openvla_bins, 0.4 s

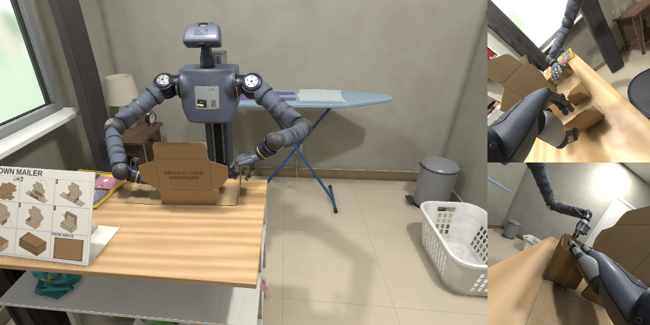R -321 116 1365, 58 68 45, 81 -44 -37, 30, tips 57 103 74, 26 143 97, 4 153 102, -17 145 98, -40 123 85. L -10 59 1293, -18 86 48, 98 21 -1, 33, tips 15 -23 124, 24 -70 126, 6 -71 125, -10 -40 66, -22 -39 59. Base. Camera 745, -3 -88 -47

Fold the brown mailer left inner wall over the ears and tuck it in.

128 128 128 128 128 128 87 128 128 128 128 128 128 128 128 128 128 128 128 128 128 128 127 143 138 128 122 125 88 128 128 128 128 128 128 128 128 128 128 128 128 128 128 128 128 128 128
